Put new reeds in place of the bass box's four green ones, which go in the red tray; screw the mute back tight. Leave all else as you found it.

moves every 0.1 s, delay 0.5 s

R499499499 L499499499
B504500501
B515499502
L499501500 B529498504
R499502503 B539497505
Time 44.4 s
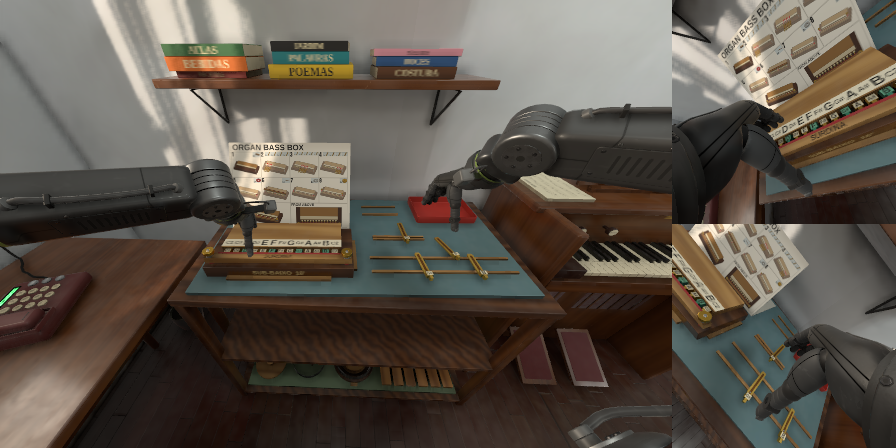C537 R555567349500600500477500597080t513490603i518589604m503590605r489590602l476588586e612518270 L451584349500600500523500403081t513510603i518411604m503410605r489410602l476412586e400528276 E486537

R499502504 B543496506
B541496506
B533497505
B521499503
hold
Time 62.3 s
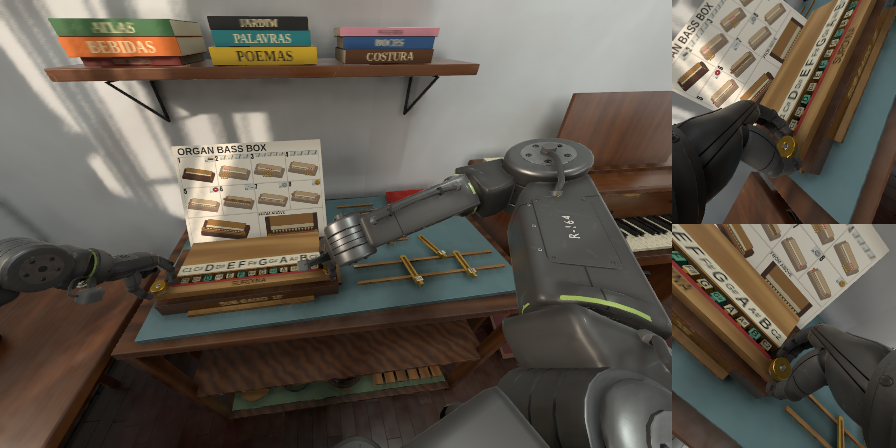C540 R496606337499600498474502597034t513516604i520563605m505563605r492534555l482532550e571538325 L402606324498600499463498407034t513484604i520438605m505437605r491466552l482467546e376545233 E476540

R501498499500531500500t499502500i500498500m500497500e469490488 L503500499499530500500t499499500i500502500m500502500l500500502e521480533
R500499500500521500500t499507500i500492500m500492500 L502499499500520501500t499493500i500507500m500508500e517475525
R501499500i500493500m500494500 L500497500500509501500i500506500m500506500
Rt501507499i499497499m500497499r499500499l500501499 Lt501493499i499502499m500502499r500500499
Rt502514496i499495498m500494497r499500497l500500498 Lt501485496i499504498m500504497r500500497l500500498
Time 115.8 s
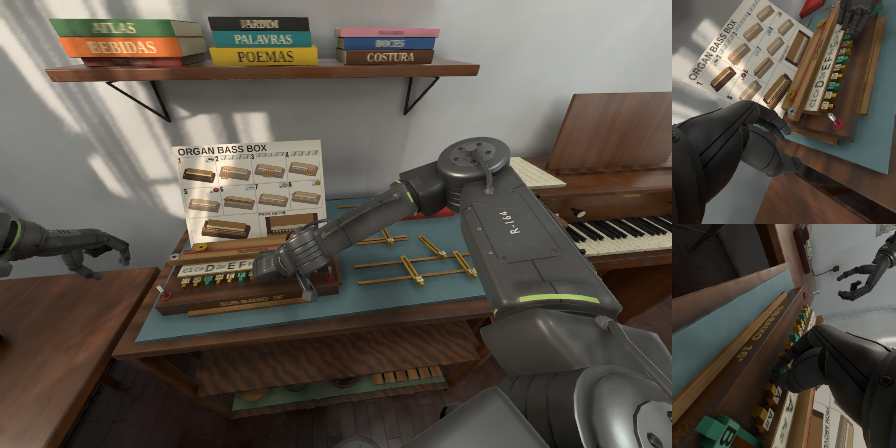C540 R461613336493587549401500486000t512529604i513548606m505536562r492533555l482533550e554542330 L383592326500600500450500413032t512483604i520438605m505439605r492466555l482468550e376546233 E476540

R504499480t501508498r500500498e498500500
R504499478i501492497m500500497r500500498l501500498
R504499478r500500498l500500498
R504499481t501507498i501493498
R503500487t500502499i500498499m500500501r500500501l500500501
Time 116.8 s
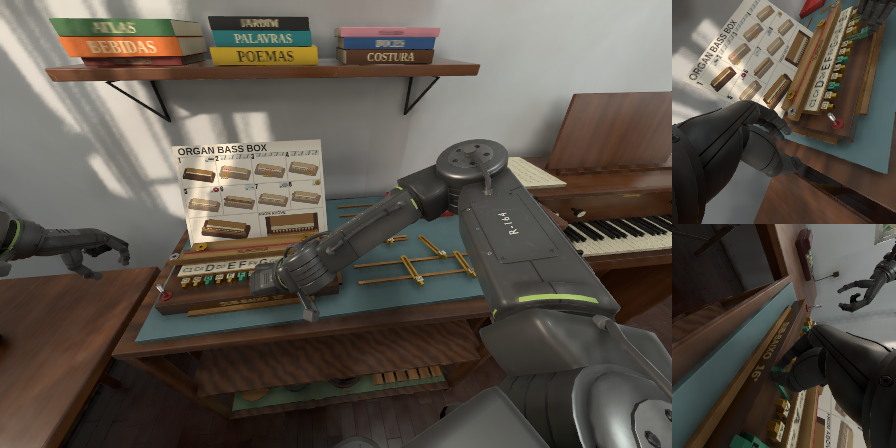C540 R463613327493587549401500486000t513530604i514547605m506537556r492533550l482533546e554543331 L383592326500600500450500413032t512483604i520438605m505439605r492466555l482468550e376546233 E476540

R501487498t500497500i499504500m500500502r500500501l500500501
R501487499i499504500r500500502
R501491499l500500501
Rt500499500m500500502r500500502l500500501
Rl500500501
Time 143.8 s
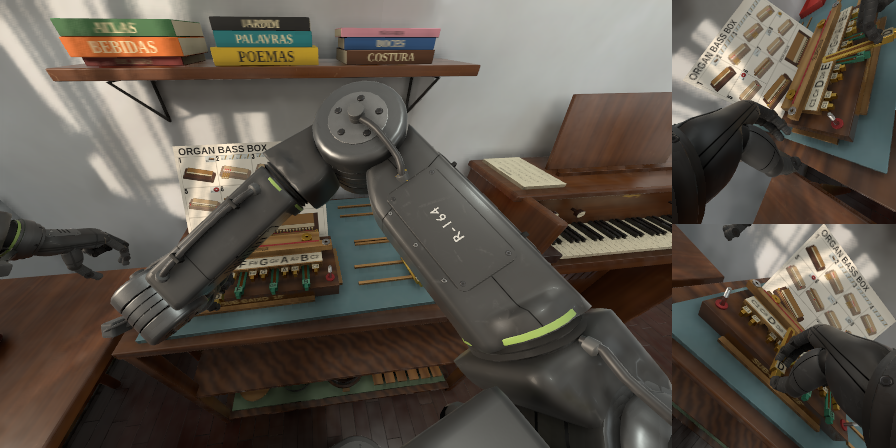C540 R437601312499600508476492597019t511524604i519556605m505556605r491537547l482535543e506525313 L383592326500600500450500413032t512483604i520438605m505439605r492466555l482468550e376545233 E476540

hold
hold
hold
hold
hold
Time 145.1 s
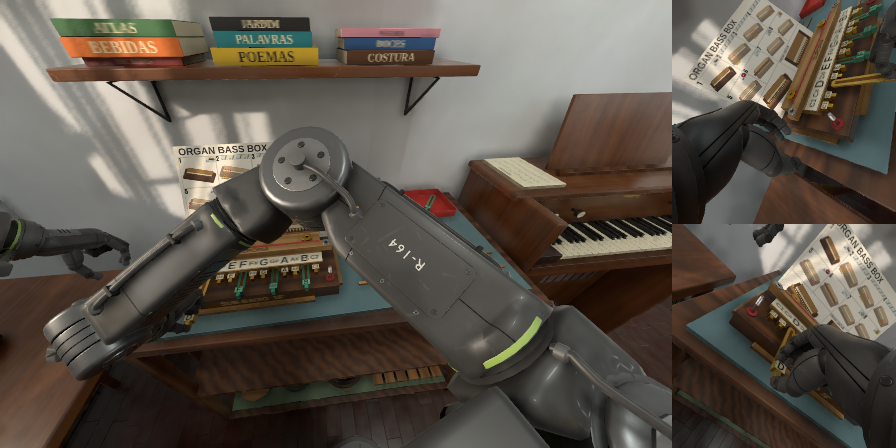C540 R427607306499600504486496599019t511524604i519556605m505556605r491537547l482535543e494532307 L383592326500600500450500413032t512483604i520438605m505439605r492466555l482468550e376545233 E476540

R500510504495500499500e503518509
R500505509e504516509
R499502516e505513509
R498501524501500501500e505513509
R497501529502500501500e505515509
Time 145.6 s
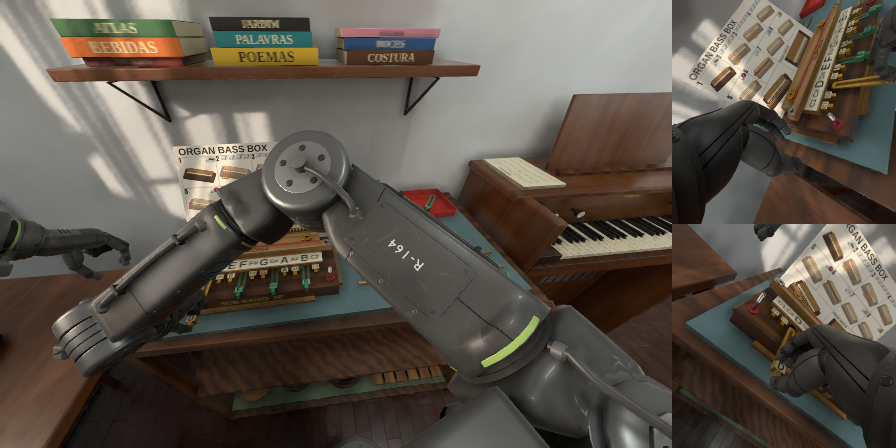C540 R427609306500600503486497599019t511524604i519556605m505556605r491537547l482535543e494533308 L383592326500600500450500413032t512483604i520438605m505439605r492466555l482468550e376545233 E476540

R496501532502500501500e506516509
R496500533502500501500e506518509
R497501528502500500500e505517507
R499501522t501513496i500494498m500494497e503514505
R500500512t500504499i500498499m500498499
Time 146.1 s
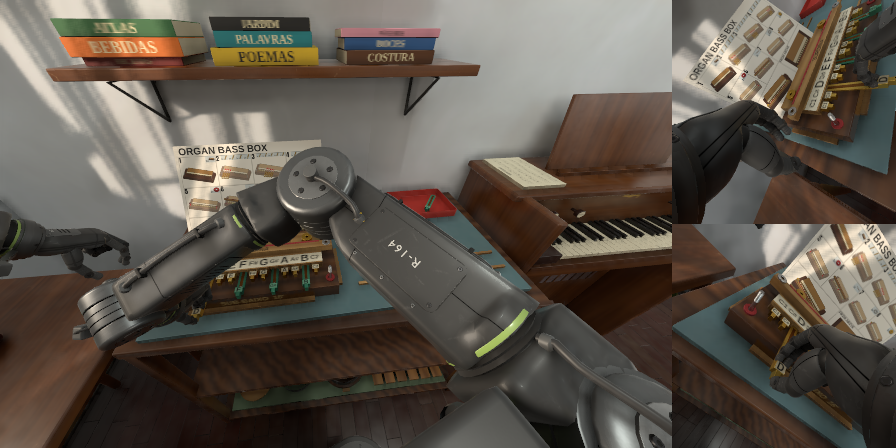C540 R426611313500600500486501599019t511524604i519555605m505555605r491537547l482535543e496539312 L383592326500600500450500413032t512483604i520438605m505439605r492466555l482468550e376545233 E476540

R501500505501500501500t500499500i500501500m500501500
Rt500499500i500502500m500501500
R501499499501499501500t500499500i500502500m500502500
R500498498505494501500t500499500i500503500m500503500e503502502
R499497497511488502500t500495499i500505500m500505500r500499501l500500501e505504504
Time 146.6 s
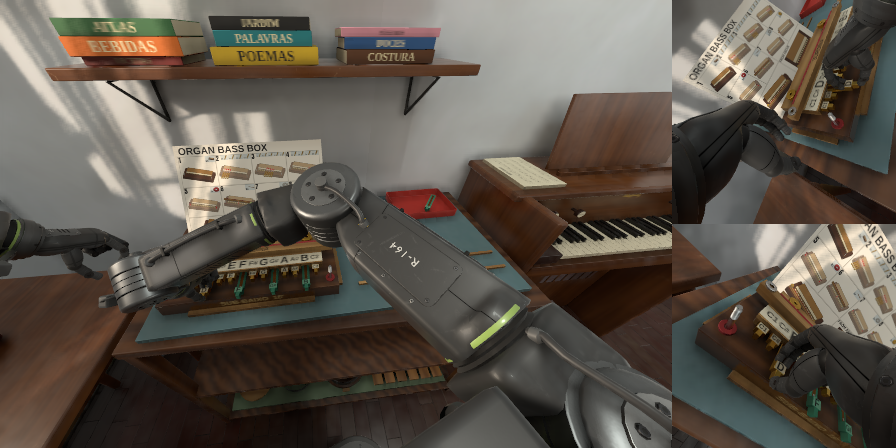C540 R424612325500600502486498599019t512523604i519555605m505555605r491537547l482535543e499546315 L383592326500600500450500413032t512483604i520438605m505439605r492466555l482468550e376545233 E476540

R499496496517482505500t501496499r500500503l501498502e509509508
R499495495522478507500t501497500r500499504l500499503e512511510
R500496494523477510500r500497504e515515512
R500497496522479510500r500498504l500499505e516516512 Le500504502
R500498500516484509500r500499504e513511509
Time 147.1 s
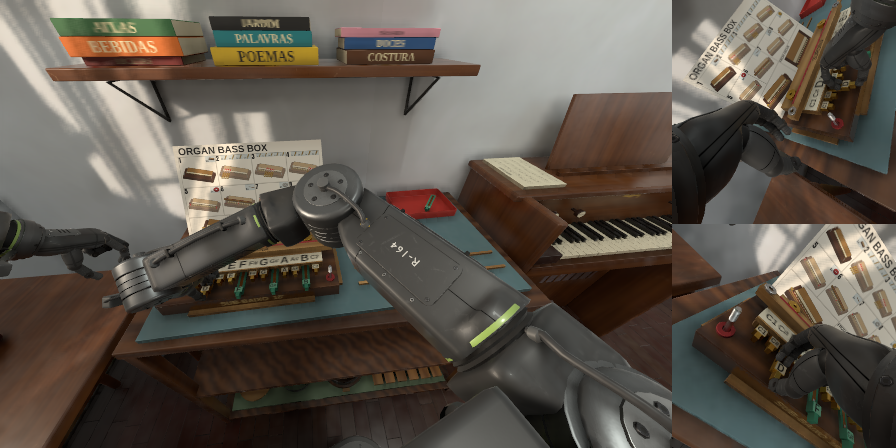C540 R424612326499600506482494598025t511520605i520558605m505558605r491537547l482535543e500546316 L383592326500600500450500413032t512483604i520438605m505439605r492466555l482468550e376545233 E476540

R500499506511489507500e510502506
R499500513506494504500e507499504
R499501517e506498503
R499500517
R500500514
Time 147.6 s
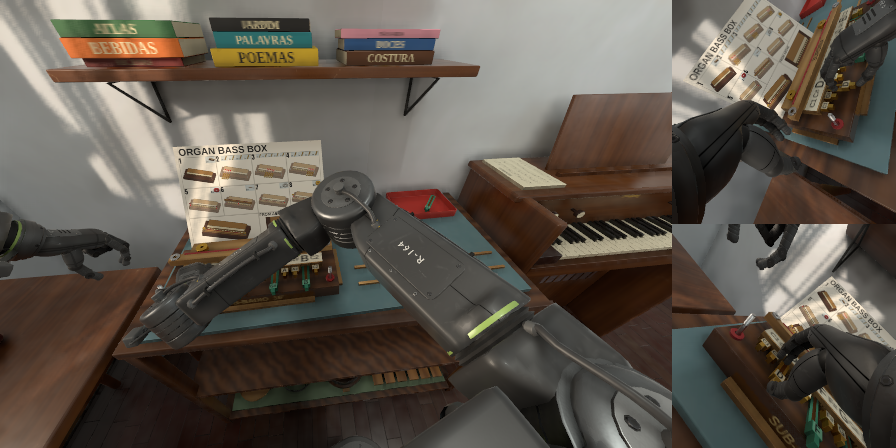C540 R422610326481592534456461581033t512516604i520562605m505562605r491534553l482533548e505551320 L383592326500600500450500413032t512483604i520438605m505439605r492466555l482468550e376546233 E476540

R500499509
R500499505
hold
Rt500502500
R501500500
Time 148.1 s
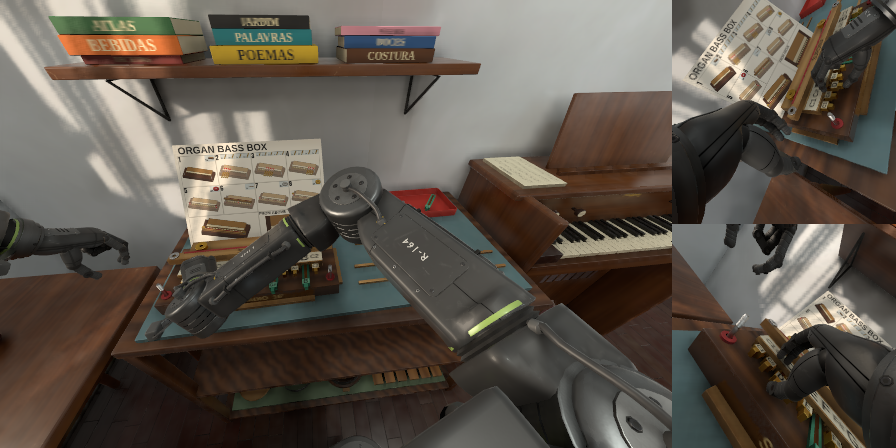C540 R421609332475588539452453574033t512516604i520562605m505562605r491534555l482532550e509550322 L383591326500600500450500413032t512483604i520438605m505439605r492466555l482468550e376546233 E476540

hold
Rt500503500
R502499499
R503495495499501499500
R504490490497502498500
R508482487491506496500e497482497
R515476487486511493500t500500499e498468495
R528476489482517492500t500499500e502457494
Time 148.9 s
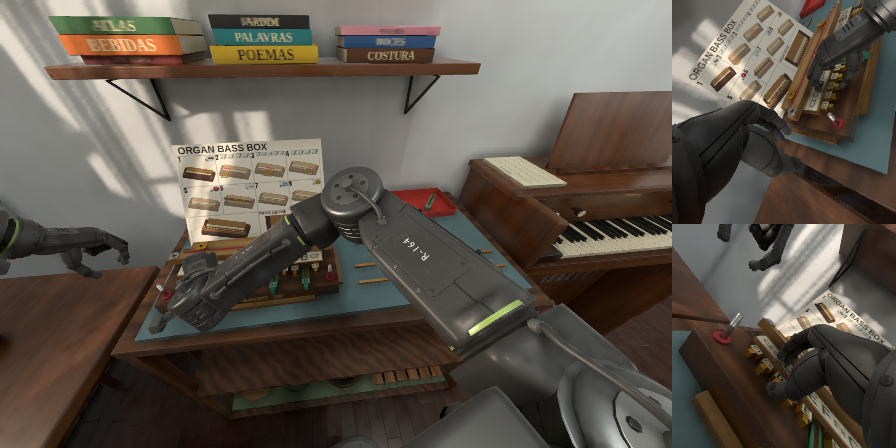C540 R421609334475588539452453574034t513515605i520562605m505562605r491534555l482532550e509551322 L383591326500600500450500413032t512483604i520438605m505439605r492466555l482468550e376546233 E476540

R540481491480522491500e507453493
R544486493480523492500e511456493
R541489495482521493500e512462493
R533491496486516495500e511472495
R524494497490511496500e508481496
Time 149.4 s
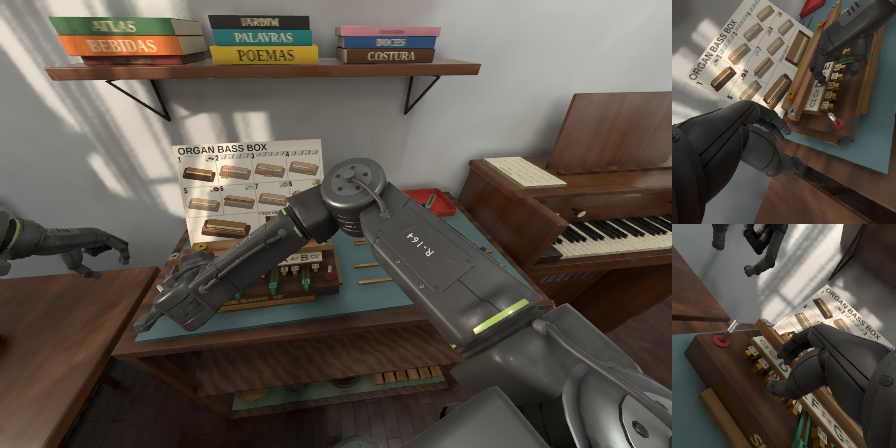C540 R423605330481593533455462581031t513518604i520562605m505562605r491534555l482532550e509545321 L383592326500600500450500413032t512483604i520438605m505439605r492466555l482468550e376546233 E476540

R514496498
R506498499498503499500
hold
hold
hold
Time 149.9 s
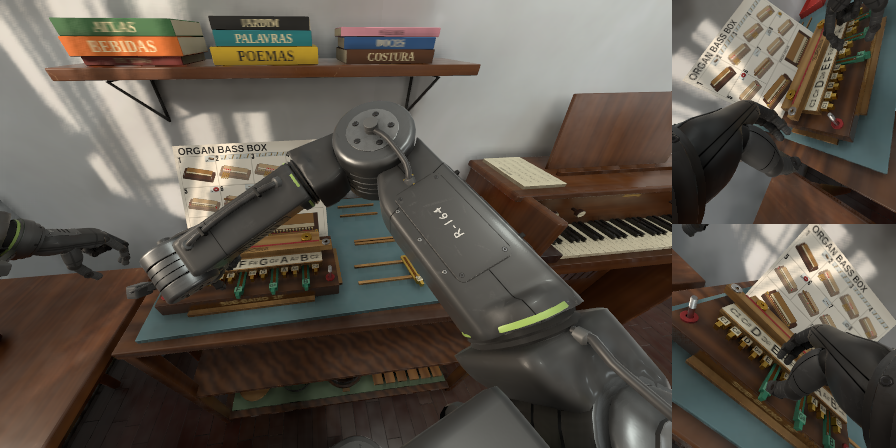C540 R440599326497600509480491598032t513517605i520562605m505562605r491534555l482532550e513527319 L383592326500600500450500413032t512483604i520438605m505439605r492466555l482468550e376546233 E476540

hold
hold
R502509500e495500498
R502518500e490500495
R502526499e488505496
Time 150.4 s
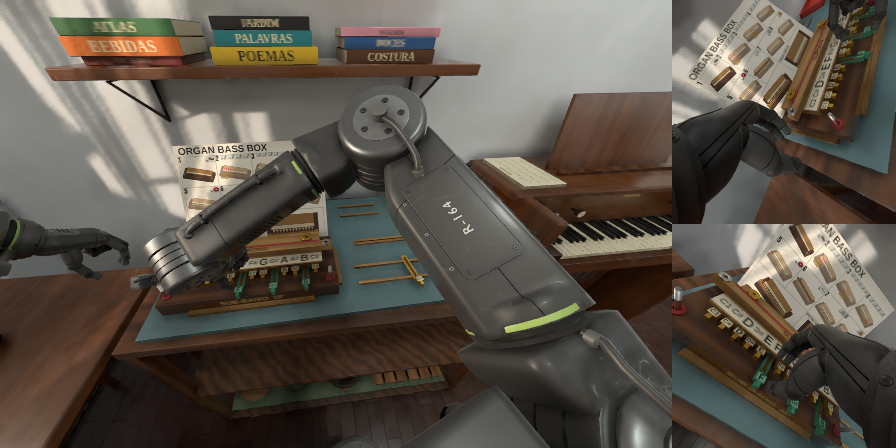C540 R443598325499600505486495599032t513517605i520562605m505562605r491534555l482532550e515525318 L383592326500600500450500413032t512483604i520438605m505439605r492466555l482468550e376546233 E476540

R501529499500501500500e488512499
R501527499e491517502
R502522500t500503500i500498500m500498500e495519505
R502513500t500506500i500493500m500492500e498515505
Ri500490500m500490500
Rt500505500i500496500m500496500
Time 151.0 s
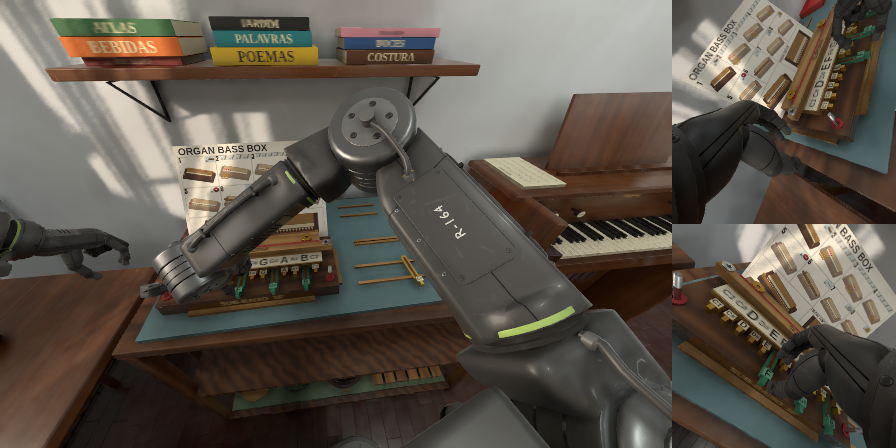C540 R443605326499600505486495599032t513517605i520562605m505562605r491534555l482532550e512525317 L383592326500600500450500413032t512483604i520438605m505439605r492466555l482468550e376546233 E476540

R501502498t500500499i500495500m500499500
Rt500505499i500499500m500498500
Rt500512497i499495499m500494498r500500498l501501499
Rt501518495i499492498m500491497l501500498
R501502498t501518494i499491497m500491496r500500497l501500498
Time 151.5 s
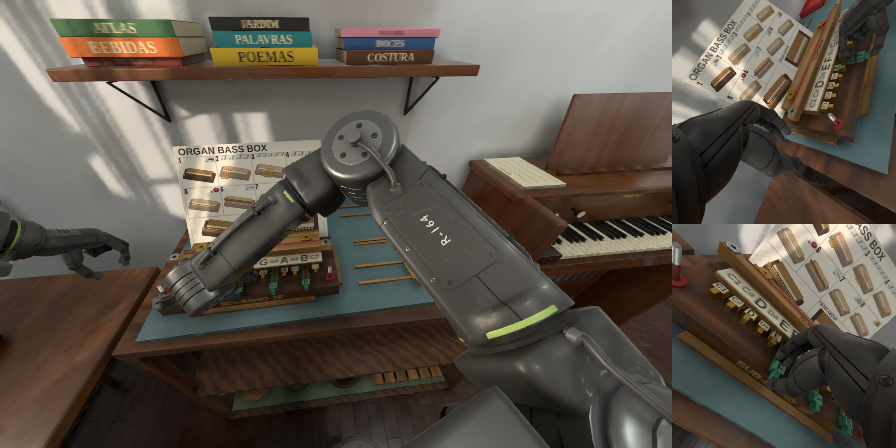C540 R443612326499600505487495599022t513520605i520556605m505555605r491534555l482532550e510531319 L383592326500600500450500413032t512483604i520438605m505439605r492466555l482468550e376546233 E476540

R502501492m499490496l501500498
R504500484r500500498l501500498
R505500475t502517495r500500498l500500498e497505500
R506500470r500500498l500500498e497509501
R506500469e493507498
R506499471r500501498l500501498e491498494
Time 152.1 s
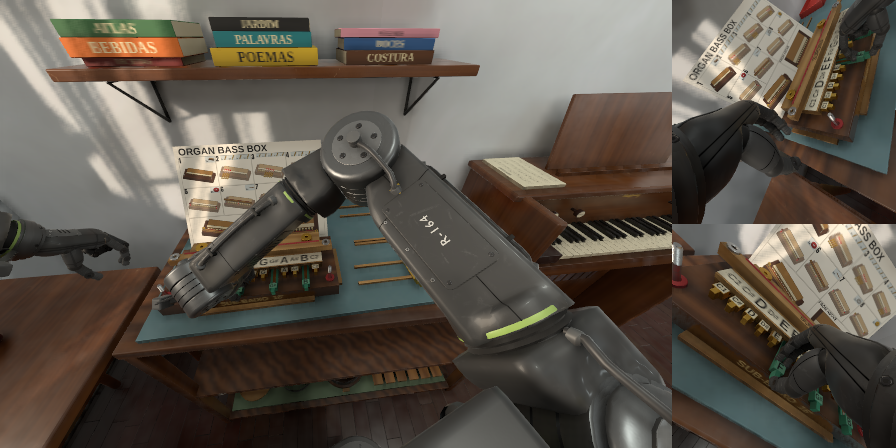C540 R443612326499600505487495599019t513523604i520555605m506555605r492534553l483533548e510531319 L383592326500600500450500413032t512483604i520438605m505439605r492466555l482468550e376546233 E476540

R504493477e492489491
R503484485500500500500e497483491
R504472496502498500500t501518495r500501499l500501499e506477493
R507464506504496500500e515472496
R522471517e525465496
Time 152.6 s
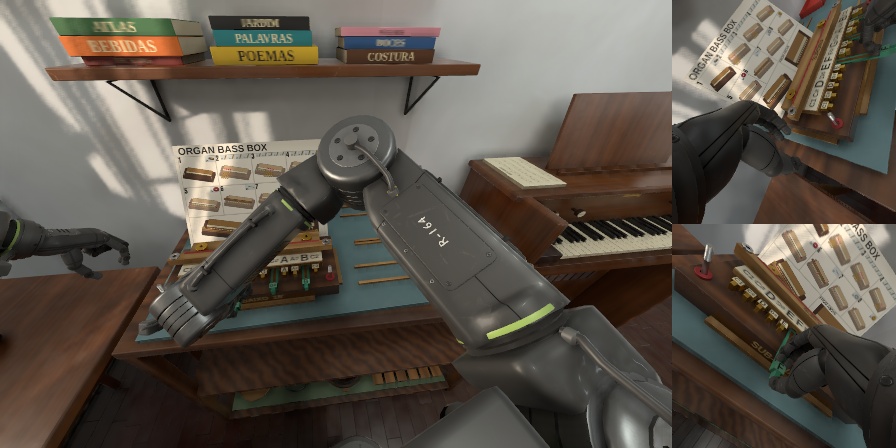C540 R445612316499600505486495599019t513523604i520554605m505554605r492534550l482533545e509532318 L383592326500600500450500413032t512483604i520438605m505439605r492466555l482468550e376546233 E476540

R539482528502499500500e534462496
R555492537501502500500r500501499l500501500e547468503
R564494543501503500500e558479510
R568495545501504500500e567489514
R569495545500504500500e574499514
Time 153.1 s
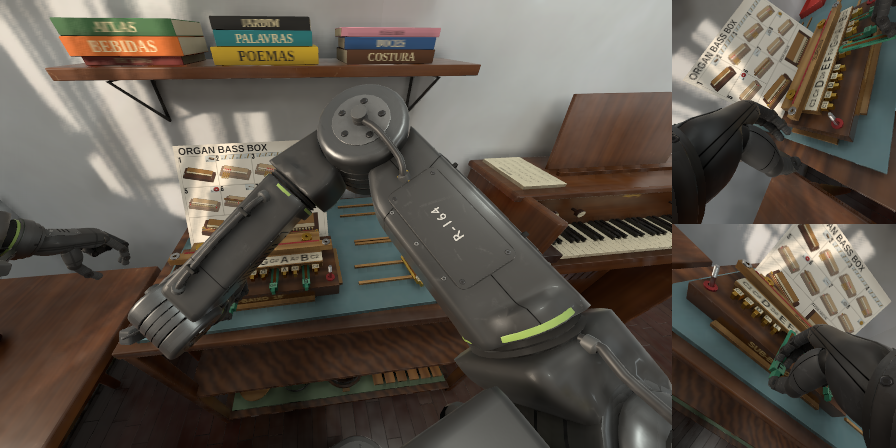C540 R447603311499600508483492598019t513523604i520555605m505554605r492535548l482534543e509524315 L383592326500600500450500413032t512483604i520438605m505439605r492466555l482468550e376546233 E476540

R569496546500504500500
R568496547501505499500
R567498548501505499500e581525504
R566499549500507499500e583538501
R566502551500508500500e578546496
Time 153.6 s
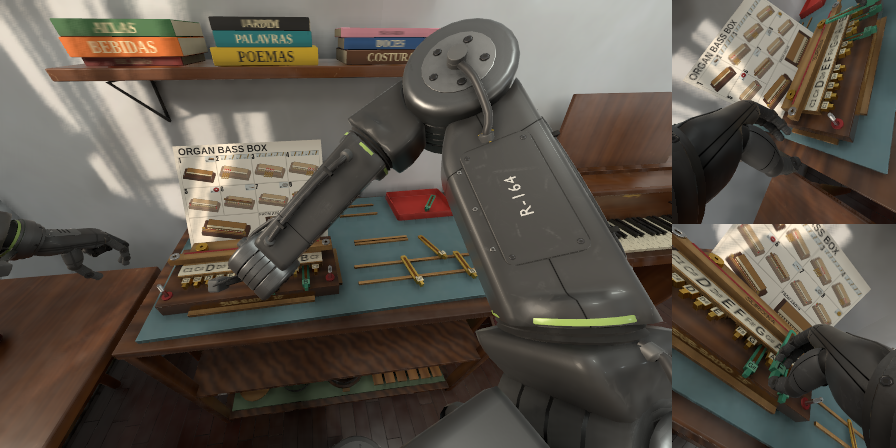C540 R472599329498600509486490599019t513523604i520555605m505554605r492536547l482535543e531512317 L383592326500600500450500413032t512483604i520438605m505439605r492466555l482468550e376546233 E476540

R565503553500509500500e569550491
R564504554500510500500t500517494e556548488
R563504555500512499500e542541488
R562505556500513499500e530534489
R561506556500513499500e518525493
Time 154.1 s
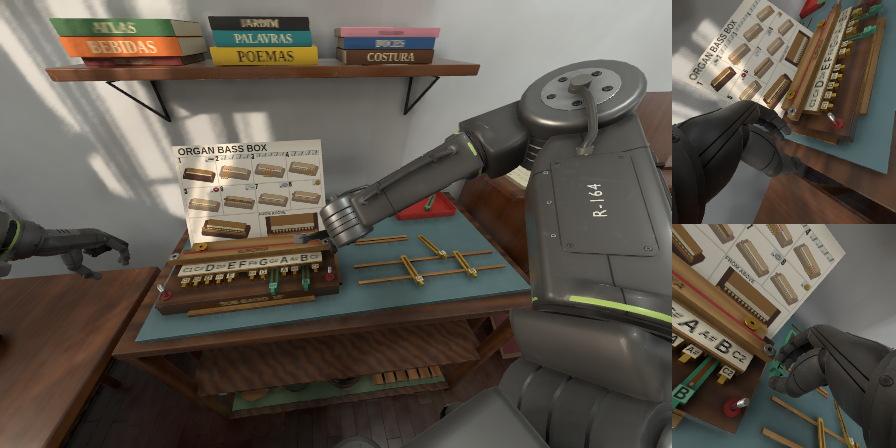C540 R501598350499600509494491599019t513523604i520555605m505554605r492536547l482535543e568519319 L383592326500600500450500413032t512483604i520438605m505439605r492466555l482468550e376546233 E476540

R560507557500513500500e510522497
R560506557500513500500
R560506557500513500500
R560505556500513500500
R559505556500513500500
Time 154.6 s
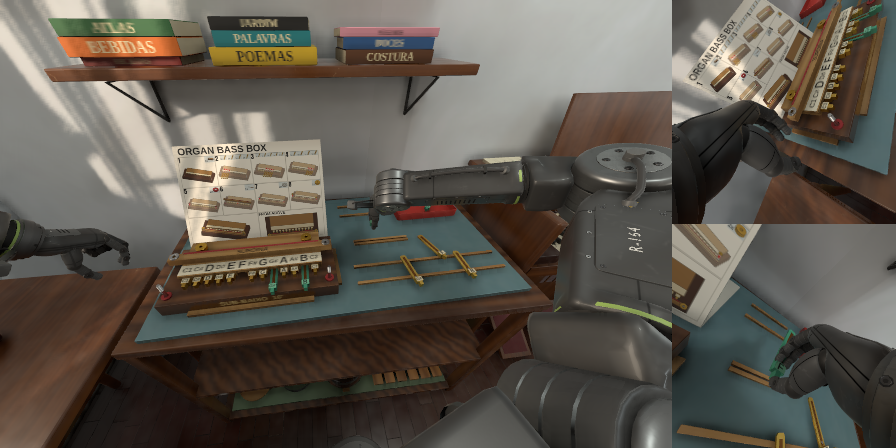C540 R529600375500600507510493599019t513523604i520554605m505554605r492536547l482535543e592538314 L383592326500600500450500413032t512483604i520438605m505439605r492466555l482468550e376546233 E476540

R557505555500513500500
R551507550500512499500e467509523
R542509542501510499500e464510523
R527513528501507499500
R514516515
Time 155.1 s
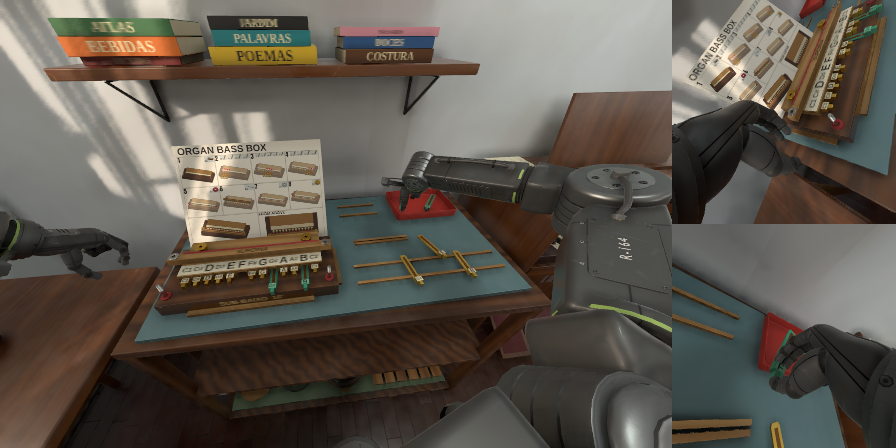C540 R556603400501600505529495595019t512523604i520554605m505554605r492536547l482535543e594545314 L383592326500600500450500413032t512483604i520438605m505439605r492466555l482468550e376546233 E476540

R504512505
hold
hold
R499499499501500500500
R499499499
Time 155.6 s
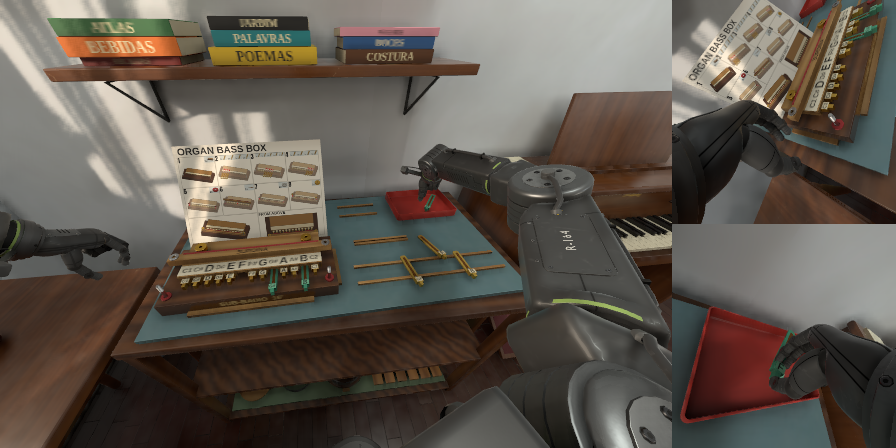C540 R576609418502600502543497590019t512523604i520554605m505554605r492536547l482535543e582549322 L383592326500600500450500413032t512483604i520438605m505439605r492466555l482468550e376546233 E476540

hold
hold
hold
hold
R498498497
hold
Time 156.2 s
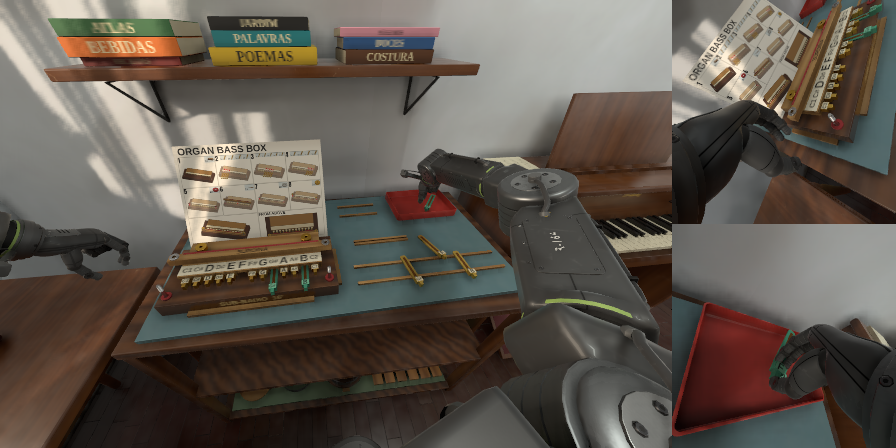C540 R577611420502600504544496590019t512523604i520554605m505554605r492536547l482535543e580552324 L383592326500600500450500413032t512483604i520438605m505439605r492466555l482468550e376546233 E476540

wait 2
R500505498
R500512498
R500519498501499500500
R500521498
R500518498
R500514498t500513497i499494499m500492497
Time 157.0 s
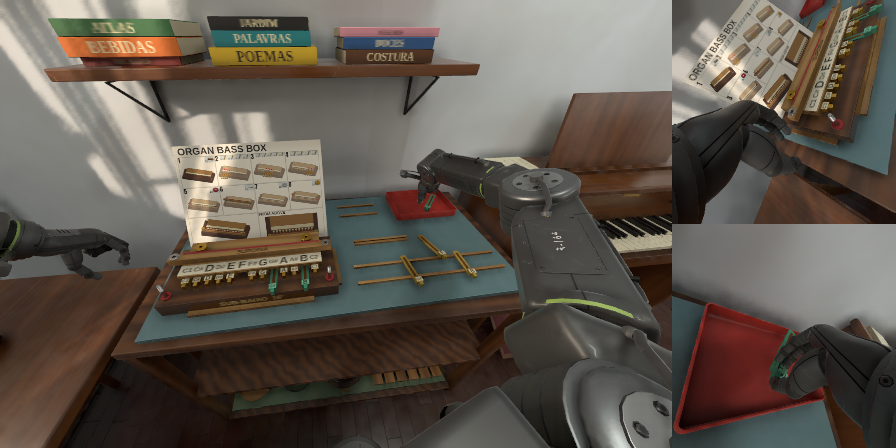C540 R576611419502600504544496590019t512523604i520554605m505554605r492536547l482535543e580551323 L383592326500600500450500413032t512483604i520438605m505439605r492466555l482468550e376546233 E476540

R500508498500500500500t500504499i500498500m500497499
Rt500499500i500501500m500501500
Rt500499500i500502500
Rt500499500i500502500m500502500
Rt500498500i500503500m500503500
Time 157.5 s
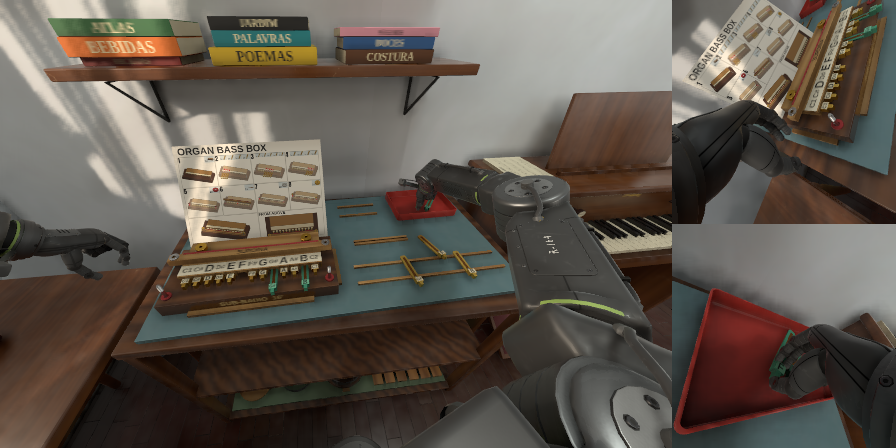C540 R576619419502600504543495590019t512523604i520554605m505554605r492536547l482535543e579555324 L383592326500600500450500413032t512483604i520438605m505439605r492466555l482468550e376546233 E476540

Rt500496500i500506500m500506500r500499501l500499501
Ri500507500m500507500r500499504l500500502
Ri500507500m500506500r500499503l500499503
Rm501505500r500499505l501498505
R500500499i501503500r500499504
Rr500499504l500500502
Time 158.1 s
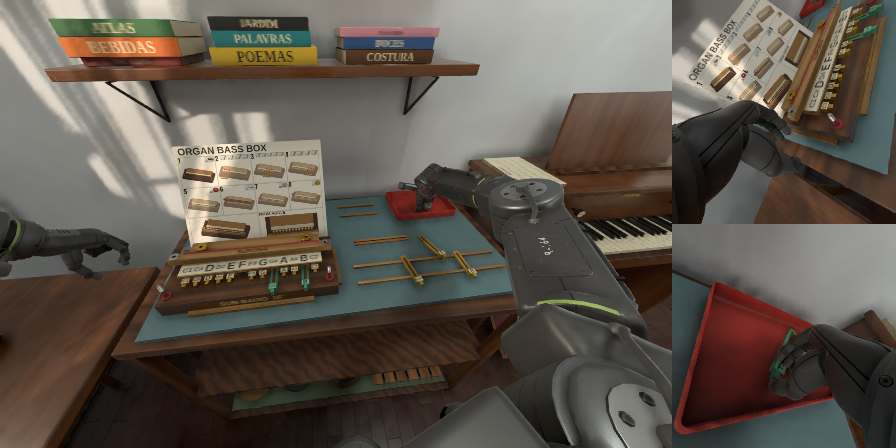C540 R576621419502600504543495590025t512520604i520557605m505557605r492536547l482535543e579556324 L383592326500600500450500413032t512483604i520438605m505439605r492466555l482468550e376546233 E476540

Ri501500500m500500501l500500502
hold
Ri500499500m500499501
Ri499497500
Rm500498500
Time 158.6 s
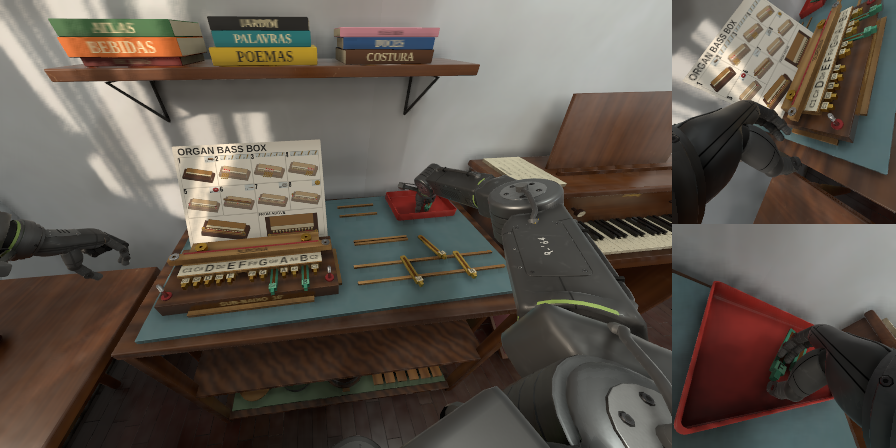C540 R577621419502600504543495590035t512517604i520565605m505565605r492534553l482533548e579556324 L383592326500600500450500413032t512483604i520438605m505439605r492466555l482468550e376546233 E476540

R501496498
R501488498
R501474496m500498500
R500461491500498500500m500499500
R501461476499491500500e533477479
R502472454498481500500
R503486434496473501500
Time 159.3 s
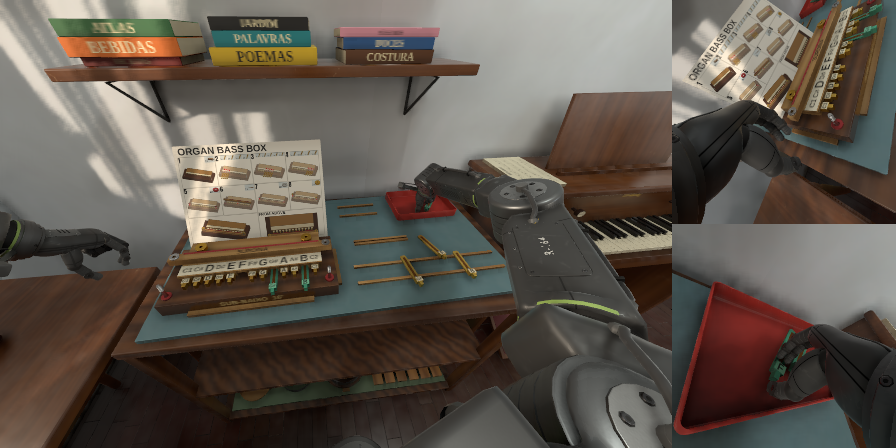C540 R577621419502600504543495590033t512516604i520562605m505563605r492534555l482533550e579556324 L383592326500600500450500413032t512483604i520438605m505439605r492466555l482468550e376546233 E476540

R504494423496469501500
R503497420496467501500
R502498420496467501500
R502498425495469501500
R502498434496472501500
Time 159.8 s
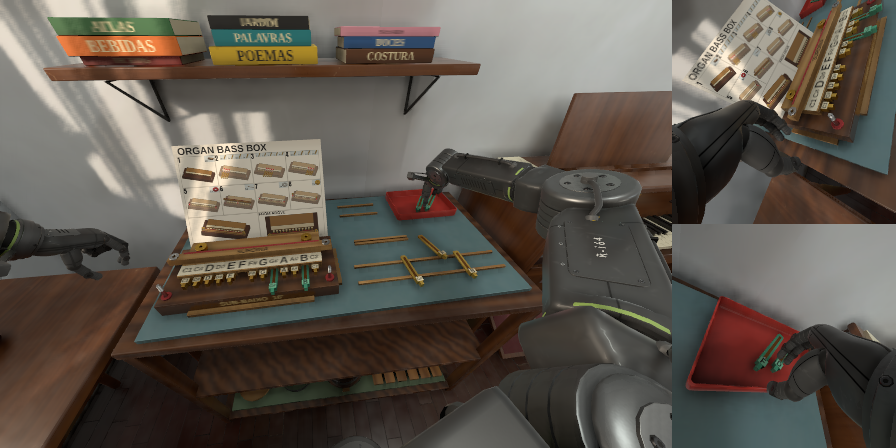C540 R577607409502600504530496595033t512516604i520562605m505562605r492534555l482533550e591548317 L383592326500600500450500413032t512483604i520438605m505439605r492466555l482468550e376546233 E476540

R502499447496477500500e515522458
R501500461497483500500
R500500475497489501500
R500500487
hold
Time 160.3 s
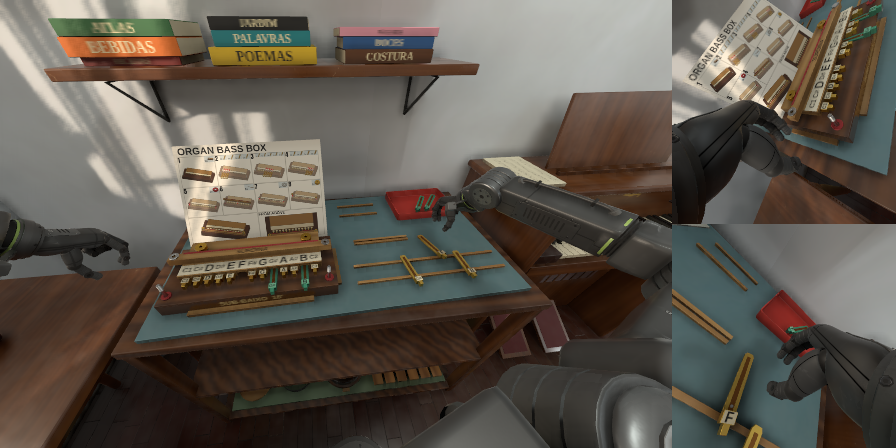C540 R578606378501600500487500599033t512516604i520562605m505562605r492534555l482533550e615557288 L383591326500600500450500413032t512483604i520438605m505439605r492466555l482468550e375546233 E476540

hold
hold
hold
hold
hold
